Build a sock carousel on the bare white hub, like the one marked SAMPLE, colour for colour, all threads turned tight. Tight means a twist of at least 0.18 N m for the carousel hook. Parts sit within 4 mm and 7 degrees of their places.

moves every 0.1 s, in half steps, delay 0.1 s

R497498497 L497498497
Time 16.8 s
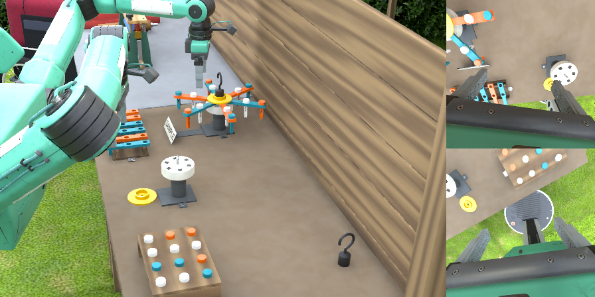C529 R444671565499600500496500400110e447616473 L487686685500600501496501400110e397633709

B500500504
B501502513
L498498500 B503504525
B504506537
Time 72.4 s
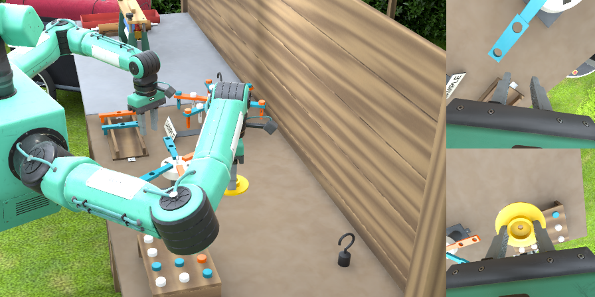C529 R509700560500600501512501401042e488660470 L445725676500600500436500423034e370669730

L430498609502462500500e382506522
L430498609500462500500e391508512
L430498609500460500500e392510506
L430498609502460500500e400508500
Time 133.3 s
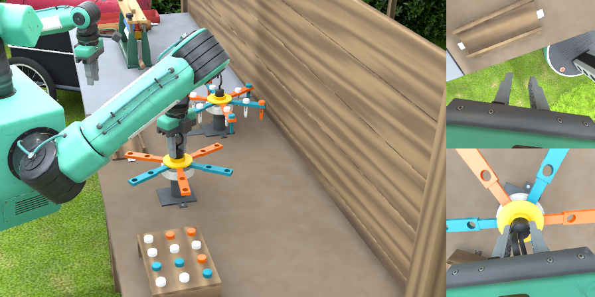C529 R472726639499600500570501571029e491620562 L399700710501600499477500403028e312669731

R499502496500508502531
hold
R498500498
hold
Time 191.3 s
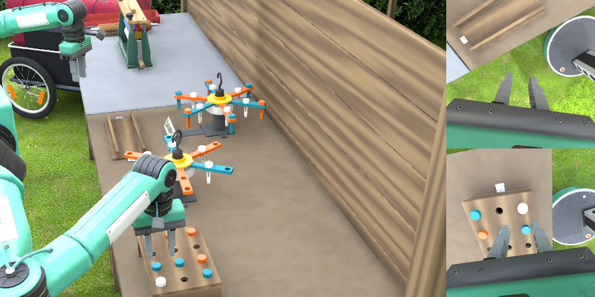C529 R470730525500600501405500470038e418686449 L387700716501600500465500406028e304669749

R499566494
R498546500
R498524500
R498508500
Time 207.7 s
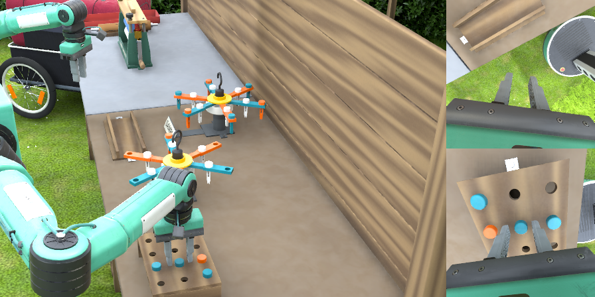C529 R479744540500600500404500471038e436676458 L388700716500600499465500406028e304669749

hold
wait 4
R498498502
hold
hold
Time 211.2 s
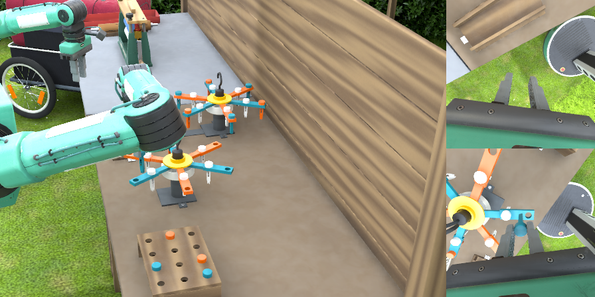C529 R448712618501600500447500415021e471641529 L387700716500600500465500406028e304669749

R451500618502468500500e495500632
R455500607502472500500e489506619
R469500575502480500500
R485498540502488500500
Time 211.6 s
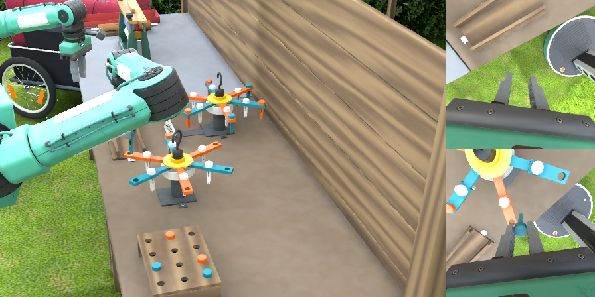C529 R437712643500600500468500405021e470639558 L387700716501600499465500406028e304669749

R495498513
hold
hold
hold
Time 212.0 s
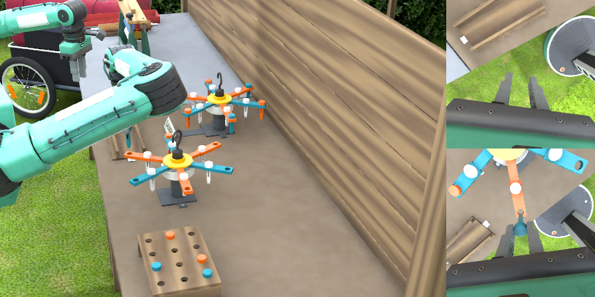C529 R435712649500600500473500404021e469640563 L387700716501600499465500406028e304669749

R500508500
R500518500
R500538498
R498556498
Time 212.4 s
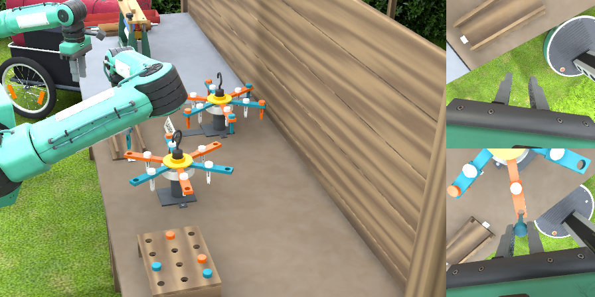C529 R435714649500600500473500404021e469641564 L387700716501600499465500406028e304669749

R498566498
R500562498
R498544498e504522509
R498526498e501510506
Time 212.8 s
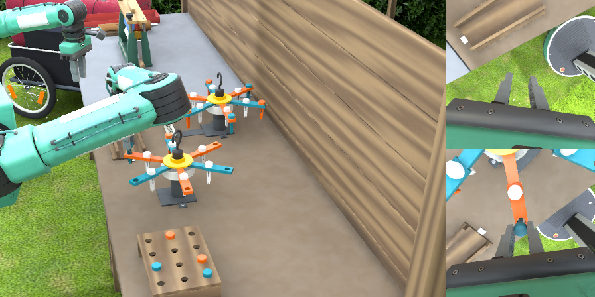C529 R435727649500600500473500404021e471648566 L387700716501600499465500406028e304669749

R498508498
R499500496500500502511
hold
hold
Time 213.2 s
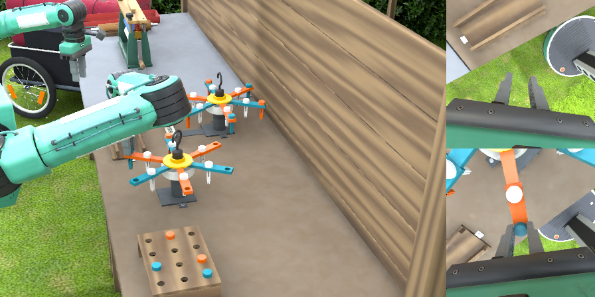C529 R435731649500600500473500404021e471649567 L387700716501600499465500406028e304670749

hold
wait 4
R501498496
hold
hold
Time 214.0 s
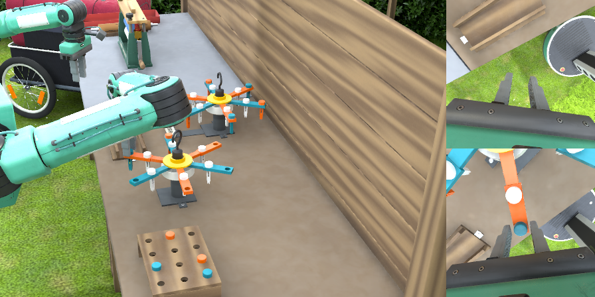C529 R435731649499600500473500404032e471649567 L387700716501600499465500406028e304670749

hold
R499482496
R500464490500502500506
R505460468500508498500
R511466441500514498500
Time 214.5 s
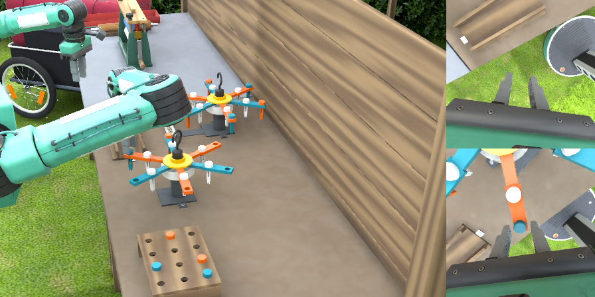C529 R436727648499600500473500404038e471648565 L387700716501600499465500406028e304670749

R523478407500522500500e511484406
R531492380500530500500e511492379
R534498370500532500500e504496366
R534500368500534500500e495506359
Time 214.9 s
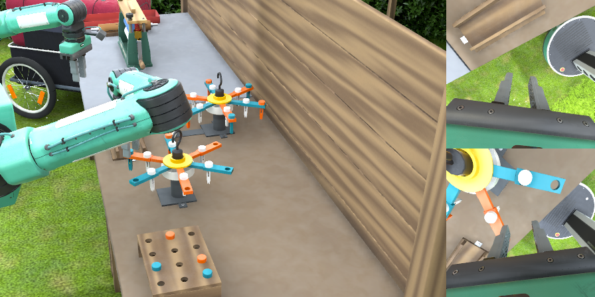C529 R440723630500600500458500409038e473644546 L387700716501600499465500406028e304669749

R534500368500534500500e486514355
R534500368500534500500e474520353
R533500366498534500500e462526352
R535500366498532500500e449536353
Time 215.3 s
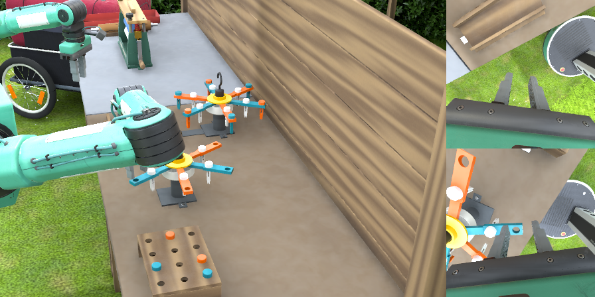C529 R448723602500600501436501423038e470646513 L387700716501600499465500406028e304669749

R534500368498532500500e439548355
R534500368498534500500e426556358
R535498366498534500500e413568367
R535500366498534500500e404580380
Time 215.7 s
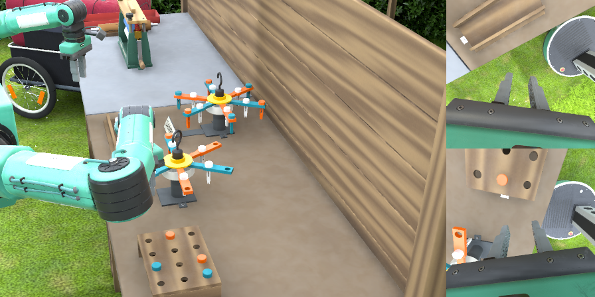C529 R455723574500600501419501441038e456656481 L387700716501600499465500406028e304670749

R534506368498534500500e397584393
R533516374498532500500
R528542396498526500500
R521568425498520500500
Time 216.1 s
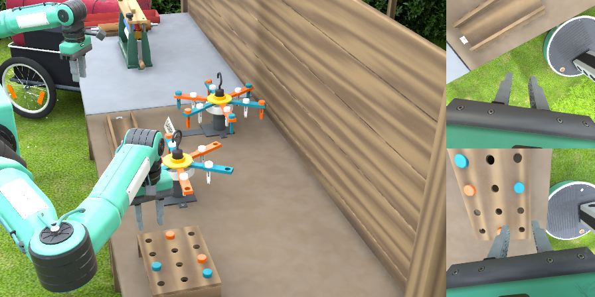C529 R462724546500600501407500462038e434675457 L387700716501600499465500406028e304669749

R514582458498512500500
R506580485
R501558496
R498532500
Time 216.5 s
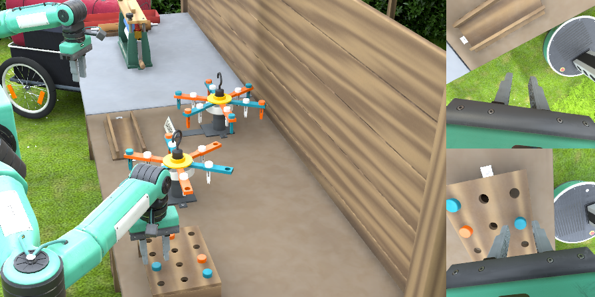C529 R465741536500600500404500471038e425681452 L387700716501600500465500406028e304669749

R498512500
hold
hold
hold
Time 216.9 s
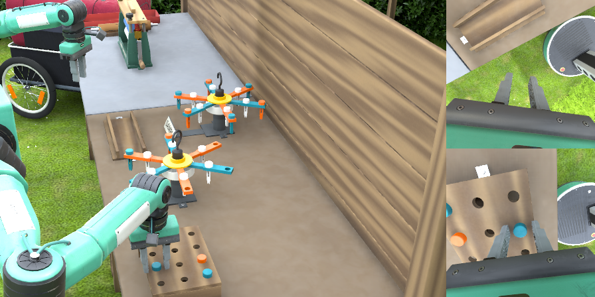C529 R465745536500600500404500471038e426681452 L387700716501600499465500406028e304669749

R498500500500500500462
hold
hold
hold
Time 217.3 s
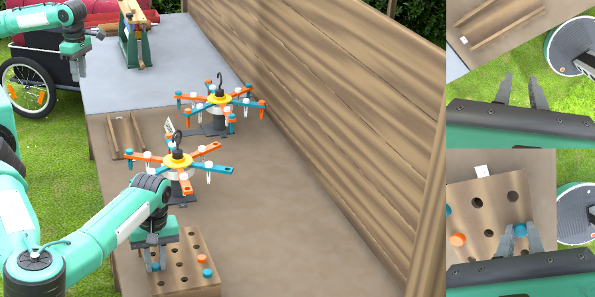C529 R465745536500600500404500471021e426681452 L387700716501600499465500406028e304669749

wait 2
R500484500
R500462500
R498428498
R496400499
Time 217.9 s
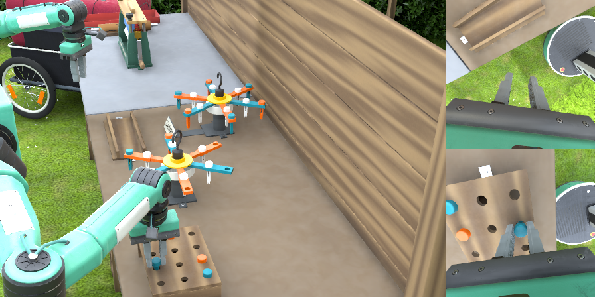C529 R466740536500600500404500471021e425681452 L388700716500600499465500406028e304669749

R499388506500502500500
R504392519500504500500
R517418553500512500500
R527446590500522500500
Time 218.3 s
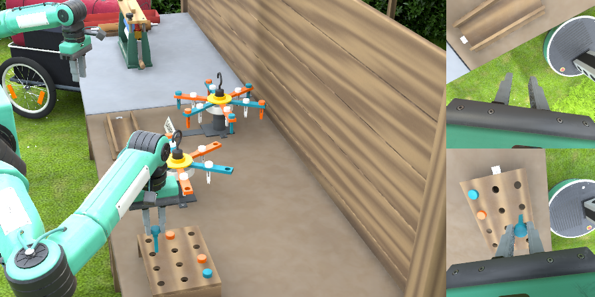C529 R467717539501600500403501474021e428679454 L387700716501600500465500406028e304669749

R533474616500528500500e602416583
R535490627500530500500e600414601
R534496629502532500500
R534498631502532498500
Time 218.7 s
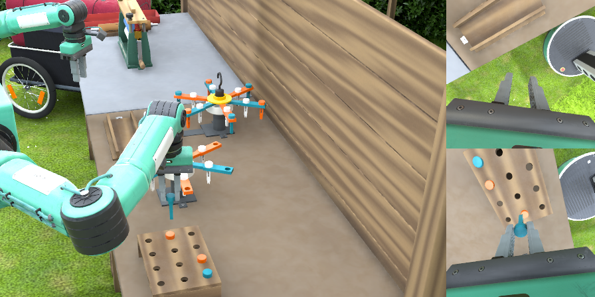C529 R474712564500600499400500495021e449662471 L388700716500600500465500406028e304670749

R534498631502532498500
R531498632502530498500e563456627
R532498630502530498500e552462631
R532498630502532498500e544472633
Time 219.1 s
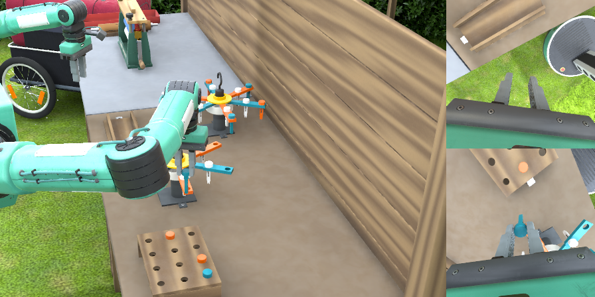C529 R482712593500600499402501518021e465651498 L387700716500600500465500406028e304669749

R530498630502532500500e535482633
R529498632502532500500e527488635
R529498632502532498500
R530498630502532498500
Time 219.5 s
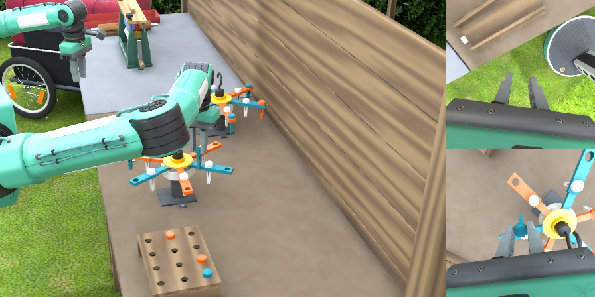C529 R488712621500600499409500542021e473646527 L387700716501600500465500406028e304669749

R530498630502532498500
R532498628502532498500
R531498624502530498500
R528500611500528498500
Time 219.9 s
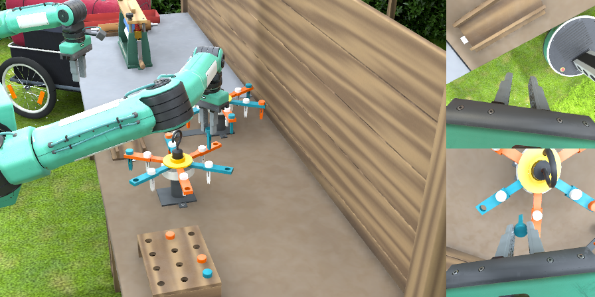C529 R495712650500600499421500562021e473647556 L387700716501600500465500406028e304669749

R520500576500520498500
R512498540502510498500
R508496510502504498500
hold
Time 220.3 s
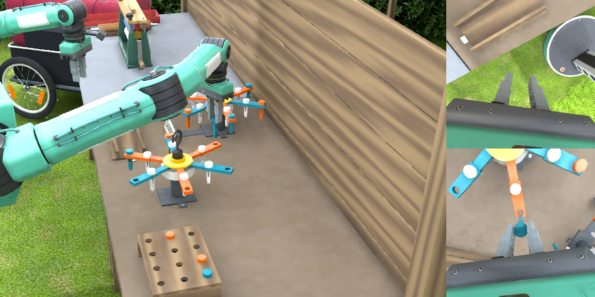C529 R498712665500600499430501571021e468650576 L387700716501600499465500406028e304669749

hold
hold
R498506498
R499518496
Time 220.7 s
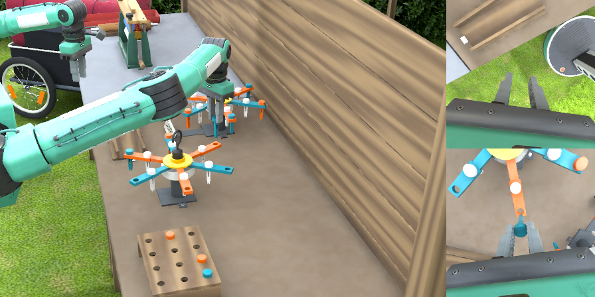C529 R498712665501600499430501571021e468650577 L387700716501600499465500406028e304669749

R499538494502500502500
R499556494
R499564496
R498562498e502526511
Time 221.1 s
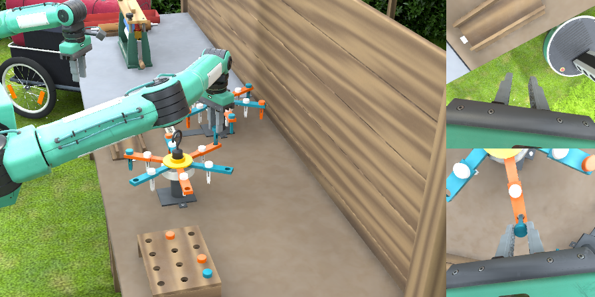C529 R498722665499600500430500571021e470654576 L387700716501600499465500406028e304669749

R498544498e500518510
R498524498e500516508
hold
R501500496500500500511
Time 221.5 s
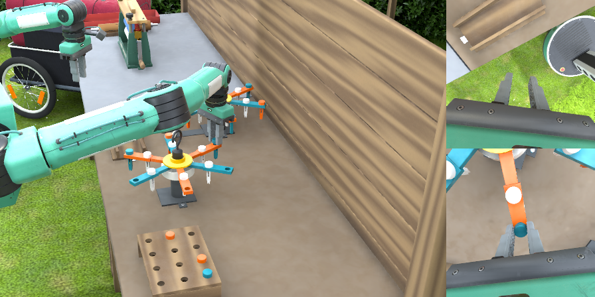C529 R498731665499600500430500571021e470658577 L387700716501600499465500406028e304670749

hold
R498498498
hold
hold
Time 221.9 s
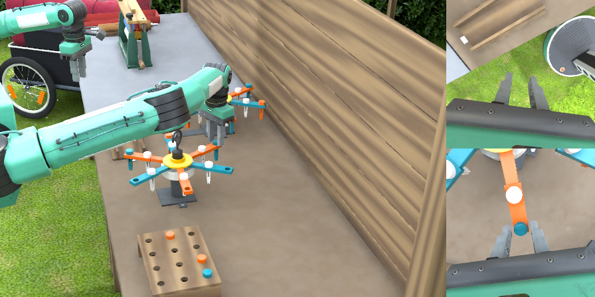C529 R498731665499600500430500571032e470659577 L387700716501600499465500406028e304670749

hold
R499480496
R498464491500498498506
R493458468500492498500
R487464440500482500500
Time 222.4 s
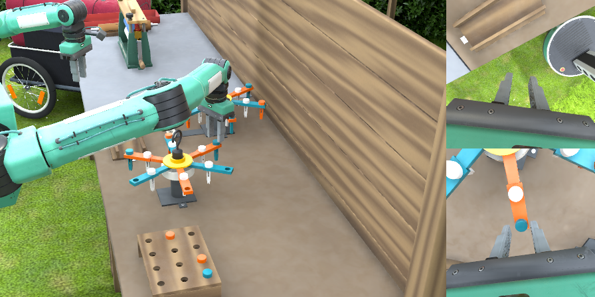C529 R498726664500600500429500570038e470657576 L387700716501600499465500406028e304670749

R481476405500472500500
R474492379500464500500
R469498368500460500500
R465500367500460500500
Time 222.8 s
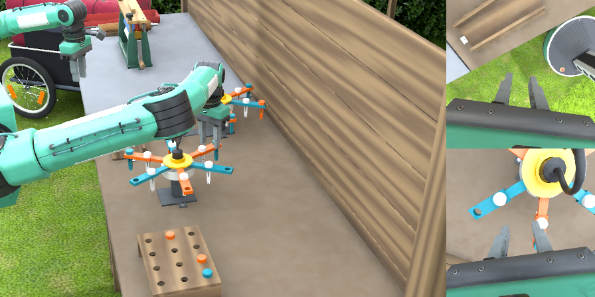C529 R494723642501600500415500553038e474651556 L387700716501600499465500406028e304670749

R462500368500460500500
R460500370498458502500e490500375
R458500367498458502500e481504377
R458500367498458502500e474514373
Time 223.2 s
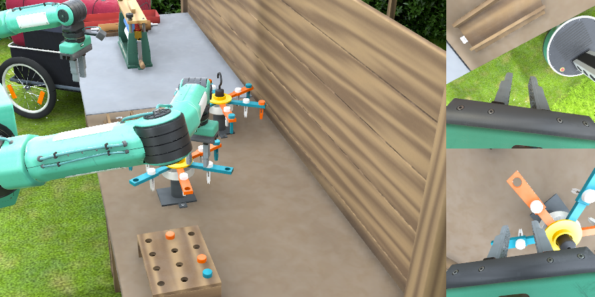C529 R486722615501600500403500524038e474650526 L387700716501600499465500406028e304670749

R458502367498460500500e465520375
R460502370500460500500e455524375
R460508370500460502500e446534377
R461516374498460502500e440542384
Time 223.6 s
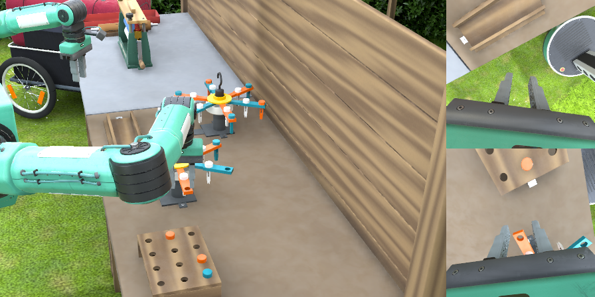C529 R477723587500600501400501494038e466654498 L387700716501600499465500406028e304669749

R468544396498468500500e447546410
R478570425498476500500
R488582460
R495580485498496502500
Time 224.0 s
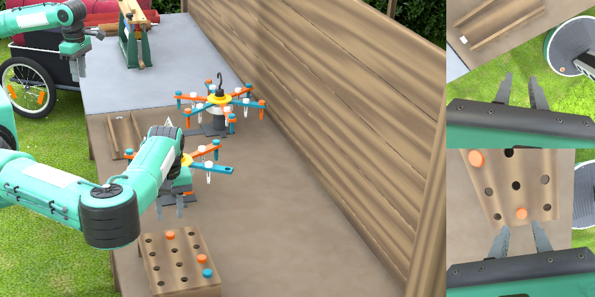C529 R471734567500600501404501473038e455664477 L387700716501600499465500406028e304670749

R499560496
R498532500500500500500
R498512500
hold
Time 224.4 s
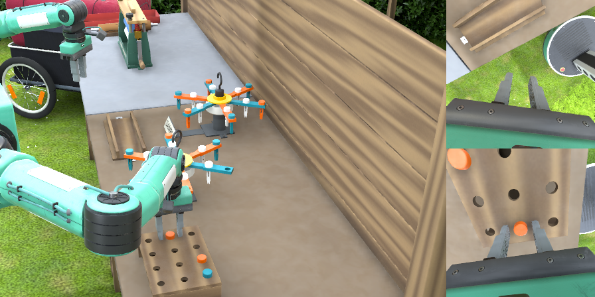C529 R471745566500600500404500472038e455668477 L388700716500600499465500406028e304670749

hold
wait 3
R498498502
hold
hold
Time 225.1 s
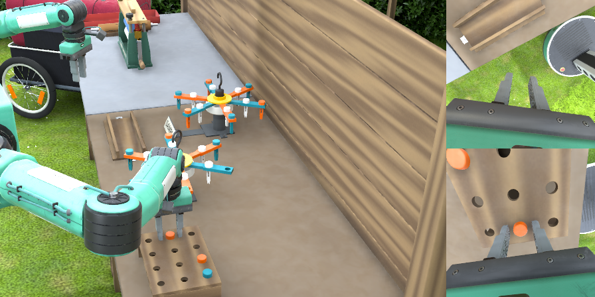C529 R471745567500600500404500472038e456668477 L387700716501600499465500406028e304670749

hold
R498498500500500500462
hold
hold
hold
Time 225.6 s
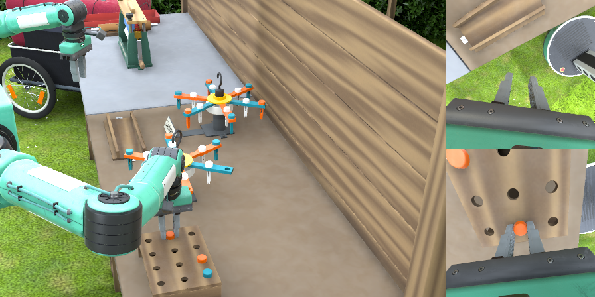C529 R471745567500600500404500472021e456668477 L387700716501600499465500406028e304670749

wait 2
R498484498
R498466498
R498436500e493478494
R498410500
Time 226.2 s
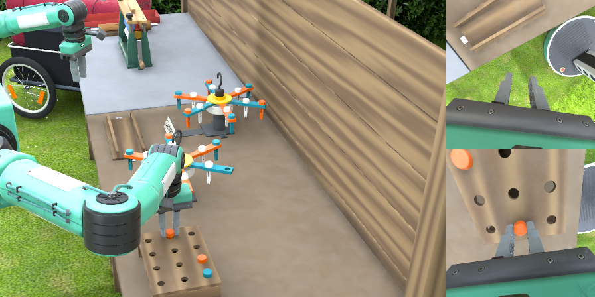C529 R471742567500600500404500472021e455667476 L387700716500600499465500406028e304670749

R496396501500502500500
R490398508500506500500
R478414534500524500500
R463434563500544500500e534444559
